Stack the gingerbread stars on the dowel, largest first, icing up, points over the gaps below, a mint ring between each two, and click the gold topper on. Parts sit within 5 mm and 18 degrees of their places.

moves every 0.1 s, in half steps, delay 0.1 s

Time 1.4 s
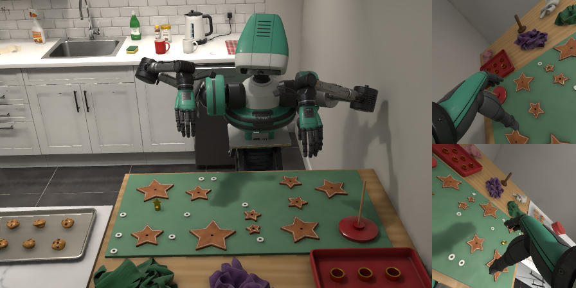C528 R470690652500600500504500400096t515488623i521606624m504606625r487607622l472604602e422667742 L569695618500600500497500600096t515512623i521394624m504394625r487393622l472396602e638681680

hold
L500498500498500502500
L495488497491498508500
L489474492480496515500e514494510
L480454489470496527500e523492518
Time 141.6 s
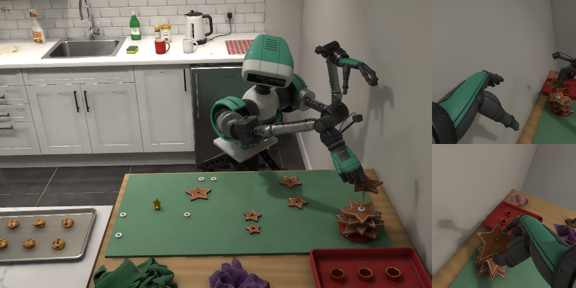C528 R610708578544590505512500401040t516509625i515582625m506545562r490543556l478542551e524696651 L628665673507577437436553556096t515512623i521394624m504394625r488393622l472396602e626722735

R498570500
R500570500
R500564500e479520492
R498554502
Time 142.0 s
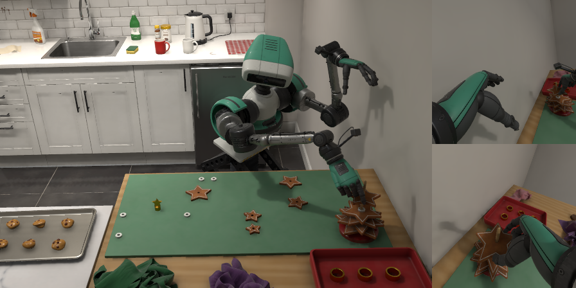C528 R610722578544590505512500401040t516509625i515582625m506545562r490543556l478542551e518703648 L628665673507577437436552556096t515512623i521394624m504394625r488393622l472396602e626722735

R498536502
R498522500
R500508500
hold
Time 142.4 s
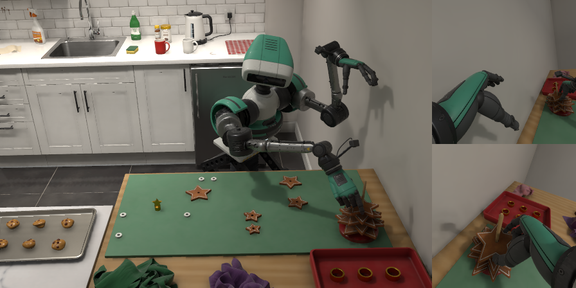C528 R610731578544590505512500401040t516509625i515582625m506545562r490543556l478542551e515705647 L628665673507577437436553556096t515512623i521394624m504394625r488393622l472396602e626722735

R500500502
hold
hold
R500500500
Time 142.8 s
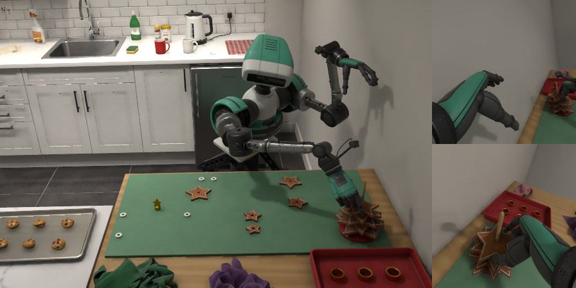C528 R610731578544590505512500401040t516509625i515582625m506545562r490543556l478542551e515705647 L628665673507577437436553556096t515512623i521394624m504394625r488393622l472396602e626722735

hold
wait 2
R502502500
hold
hold
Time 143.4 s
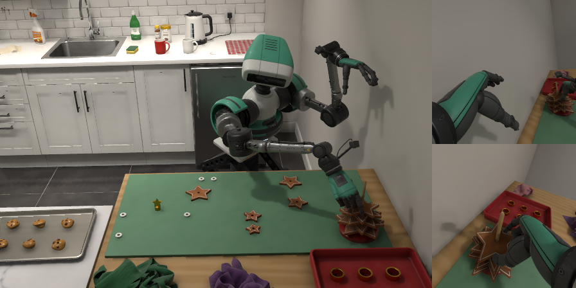C528 R610732578544590505512500401040t516509625i515582625m506545562r490543556l478542551e516706647 L628665673507577437436553556096t515512623i521394624m504394625r488393622l472396602e626722735

hold
Rt500517499i502484499
Rt500509500i501494501m500500502r500500501
Rt499497502i500506502m500499505r500499502l500500501
R500500500t499483500i500519499m500498508r500498505l500500503
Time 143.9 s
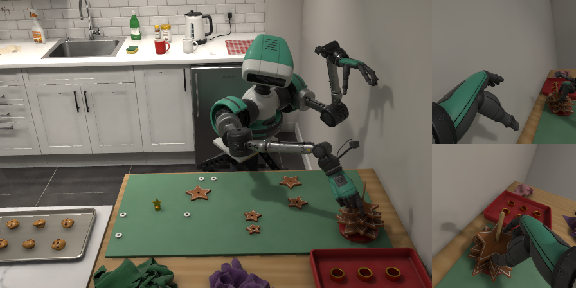C528 R610732578544590505512500401040t516509625i515584626m506545564r490543556l478542551e516706647 L628665673507577437436553556096t515512623i521394624m504394625r488393622l472396602e626722735

Ri500518498m500499508r500499506l501498506
Rt500485497i500513497m500500506r500499504l501498506
Ri500506498m500501504
Rr500500502l500499503
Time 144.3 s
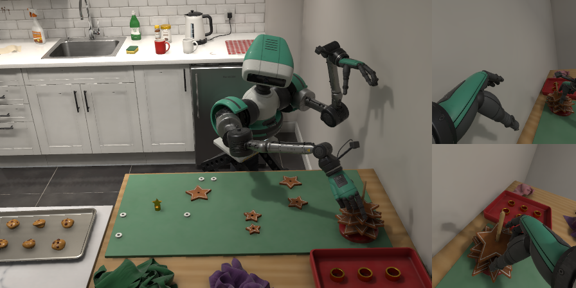C528 R610732578544590505512500401067t515491624i515603624m506543573r490541562l479540557e516706647 L628665673507577437436552556096t515512623i521394624m504394625r488393622l472396602e626722735

Rr500500502l500500502
R498492500r500500502
R494478501r500500502
R480462500500504500500r500499501
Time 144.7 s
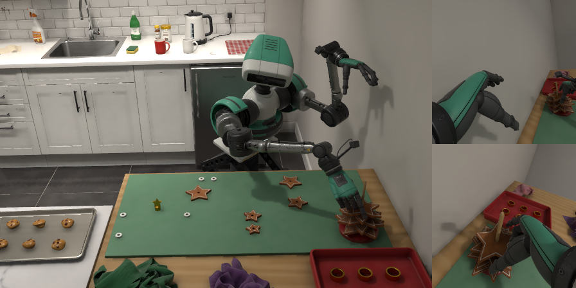C528 R610731578544590505512500401071t515488623i515605624m506544574r490541564l478539559e516706647 L628665673507577437436552556096t515512623i521394624m504394625r488393622l472396602e626722735

R451452498500512500500r500499501
R421454499500520500500t500504501i500489502r500499501
R392474508500526500500t500509501i500484500
R378496520500528500500t500511501i500484495
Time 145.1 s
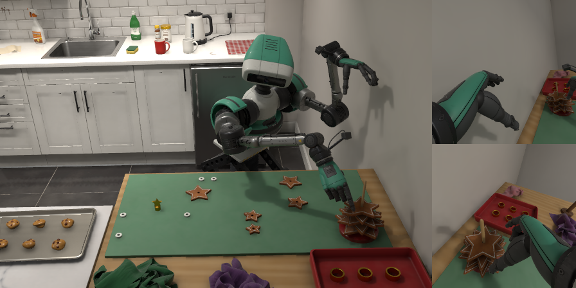C528 R598722577545589500501499400066t515491624i515598625m506544574r490540566l478539560e509703647 L628665673507577437436552556096t515512623i521394624m504394625r488393622l472396602e626722735

R372514527502528502500t500511499i500487488e385514513
R375524533502528502500t500511494i501488484e390520521
R377526534502530502500t500512488i502490489e399526528
R375530535502530502500t501511484i501497495e405532535
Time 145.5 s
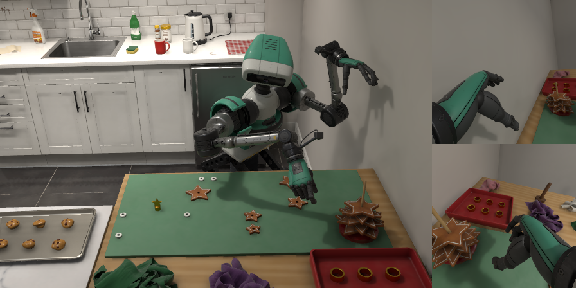C528 R571725583544589491480499402039t516507621i516578610m506544574r490540566l478539560e485706649 L628665673507577437436553556096t515512623i521394624m504394625r488393622l472396602e626722735

R375528533502528502500t500510488i500497499e410532541
R375528533502528502500t499500500i500497499
R375526535502530502500t499501503i501493499m500500498r500500498l501500499
R375528535502530502500t500502498i500499500m499500500r500501500l501500500
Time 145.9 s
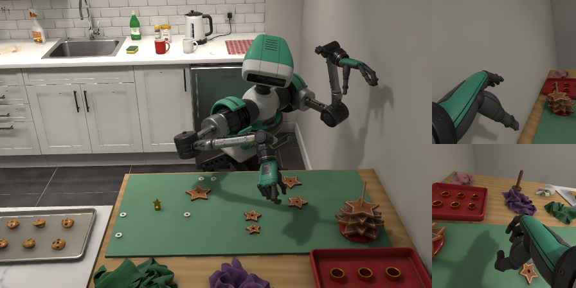C528 R545731589541590482460500408029t516515610i517573607m506544574r490540566l478539559e465713658 L628665673507577437436552556096t515512623i521394624m504394625r488393622l472396602e626722735

R375528535502528502500t501503495m500500501r500500501
R375528533502528502500m500500501r500500501e438540570
R375528533502530502500t501502498e444544571 Le502500500
R375528533502530502500t500503499i500497499m500500499r500500499e450544574
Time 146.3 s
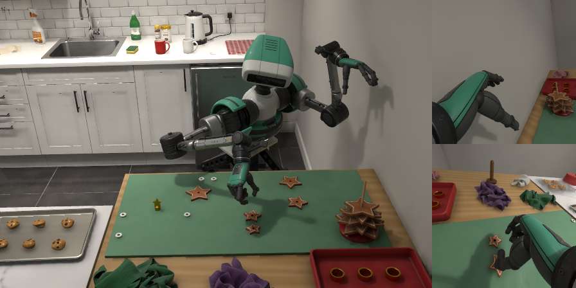C528 R518737595536590474441500419026t516518607i517573607m506544575r490540566l479539559e450720671 L628665673507577437436552556096t515512623i521394624m504394625r488393622l472396602e626722735

R375526533500530502500t500501500i500500501m500500499r499500500e455536580
R375530535502530502500t500501500i500499500r499500500e461534581
R377534534502530502500i500502500m500500501r500500501e467530582
R383538532502528502500i500501500e475528581
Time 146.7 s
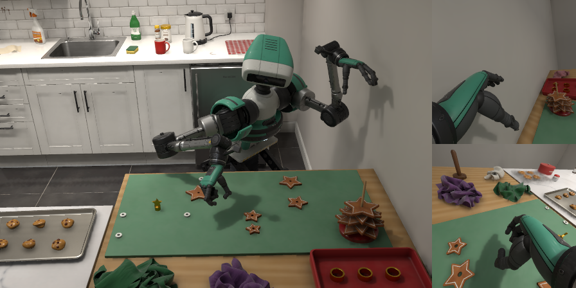C528 R492743602529590468425501434023t516520606i517572608m506544574r489540566l479539560e440729687 L628665673507577437436553556096t515512623i521394624m504394625r488393622l472396602e626722735

R391544529500528502500e481524579
R406540525500524502500e489518564
R434534518500518502500r500500499
R463518508500510500500
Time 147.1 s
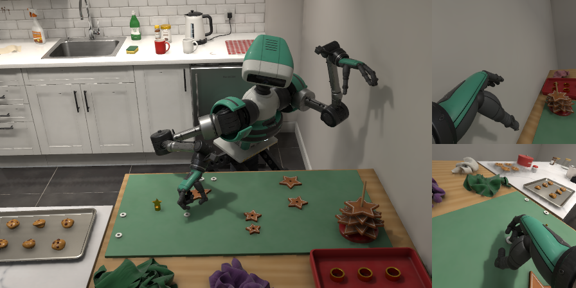C528 R470751607522590463414500449023t517521606i517573608m506544575r490540567l479539560e436734704 L628665673507577437436553556096t515512623i521394624m504394625r488393622l472396602e626722735

R484510504
hold
hold
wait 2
R496508498
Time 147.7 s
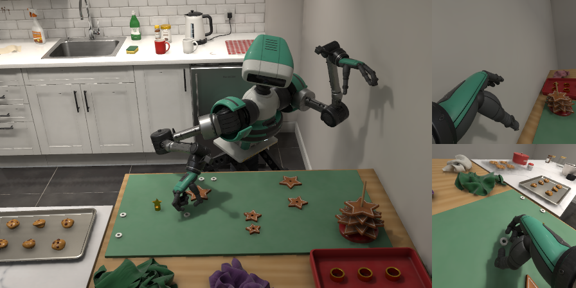C528 R467753608521590463413500451023t517521606i517573608m506544575r490540566l479539560e435735707 L628665673507577437436553556096t515512623i521394624m504394625r488393622l472396602e626722735

R490518497
R485530496
R485536496
R492530497
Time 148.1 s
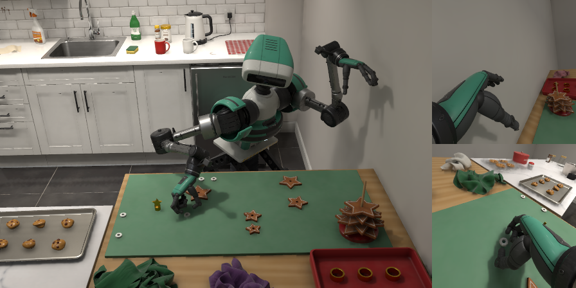C528 R465757607521590463413500451023t517521606i517573608m506544575r490540566l479539560e435735709 L628665673507577437436553556096t515512623i521394624m504394625r488393622l472396602e626722735

R498518500
R500508500
R500508500
Rt499500501
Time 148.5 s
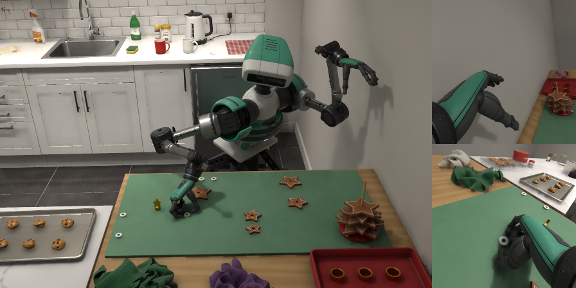C528 R464760607521590462413500451023t517521606i517573607m506544575r490540566l479539560e435735710 L628665673507577437436553556096t515512623i521394624m504394625r488393622l472396602e626722735

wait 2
R500504500t500505501i500495501
R500502500t501511501i501489501
Rt500503500i500499500m500500499
Rt499504498i500498498m500500497r500501498l500500498
Rt499503498i500499498r500500497
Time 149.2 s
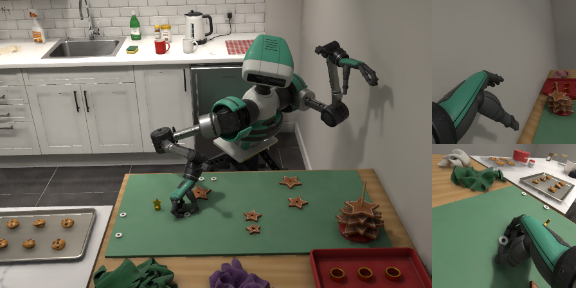C528 R464760607521590463413500451013t518527607i517566608m506544574r490540566l479539560e435735710 L628665673507577437436553556096t515512623i521394624m504394625r488393622l472396602e626722735

Rm500500497r500500497l500500497
Rt500502500i500498500m500500497r500500497
Rt500502500i500498500m500500497r500500497l501500498
Rt500501501m500500497r500500497l501501498
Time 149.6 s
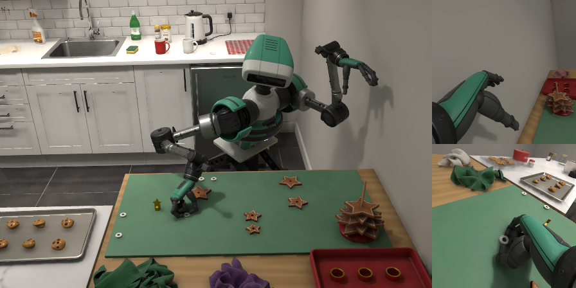C528 R464761607521590463413500451011t517529605i518566606m506544570r490540562l479539556e435735710 L628665673507577437436553556096t515512623i521394624m504394625r488393622l472396602e626722735

Ri500499500m500500497r500501498l500501498
Ri500499500
R500498500t500501500m501500500
R502486500t500502500i500498500m500500501
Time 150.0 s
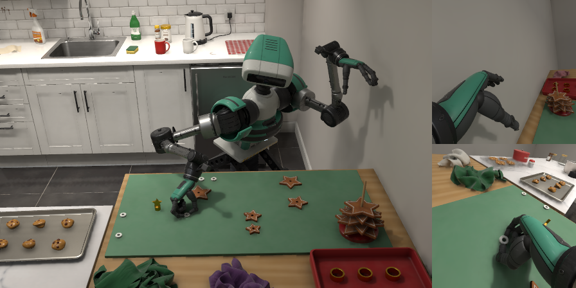C528 R464761607521590463413500451010t518530606i518565607m506544567r490541560l479540554e435735710 L628665673507577437436553556096t515512623i521394624m504394625r488393622l472396602e626722735

R508468497
R529444493500492500500e504496467
R553426488500486500500i500498500r500500501l500500501e506494451
R575412483500480500500e510482432
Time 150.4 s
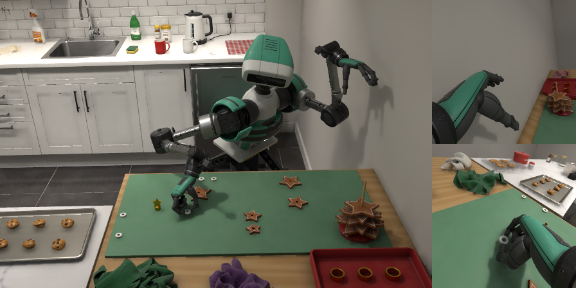C528 R467754606522590463414500450009t518530606i518565607m506544568r490541560l479540554e435735707 L628665673507577437436553556096t515512623i521394624m504394625r488393622l472396602e626722735

R584408480500478502500t500502499e517476420
R590406480500478500500
R590404480500476500500
R592408479500476500500
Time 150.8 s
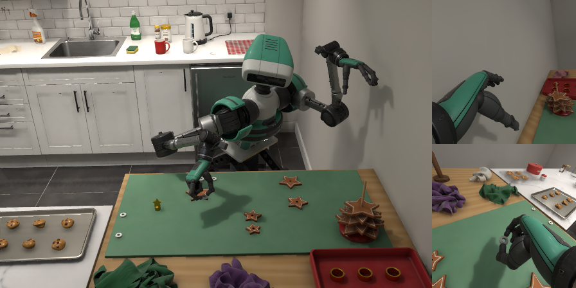C528 R484735603526591467422500437009t518531606i518564608m506544568r490541561l478541555e439730691 L628665673507577437436553556096t515512623i521394624m504394625r488393622l472396602e626722735

R594410479500476500500
R602418476500476500500t500502500i501497499
R608428475500474498500r500501499l501500499
R614440475500474498500t500503499i501496499m500500499
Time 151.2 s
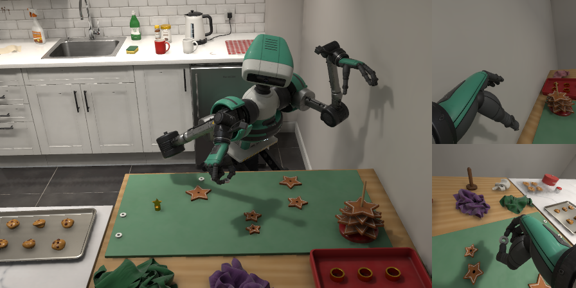C528 R504716598531591473434500425008t518531606i518564608m506544568r490541561l478541555e448720673 L628665673507577437436553556096t515512623i521394624m504394625r488393622l472396602e626722735

R616450475498474500500t500504498m500500498r500501498l500500498
R622462472498476500500
R626472471498476498500t500504499m500501498r499500498
R628486471500476498500i500496498l500501499
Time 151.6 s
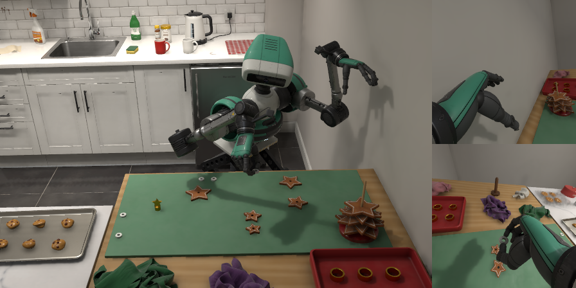C528 R529706593536591479450500414007t517531606i518563608m506544566r490542559l478541553e463711659 L628665673507577437436553556096t515512623i521394624m504394625r488393622l472396602e626722735

R628494471498476500500e575468467
R628500471498476500500
R628500471498476498500
R627502469500478498500
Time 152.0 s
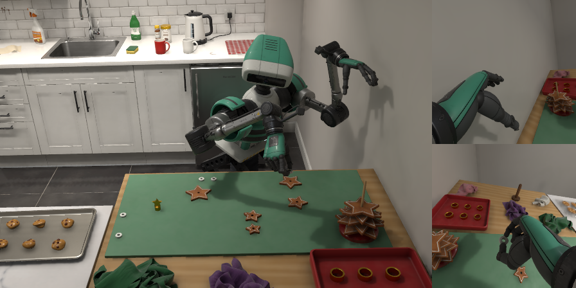C528 R556704588539591486466500406008t517531606i518563607m506545565r490542558l478541552e480704651 L628665673507577437436552556096t515512623i521394624m504394625r488393622l472396602e626722735

R627502469498478498500
R627502469498476498500e604476492
R625502469498476498500
R618500472498480498500
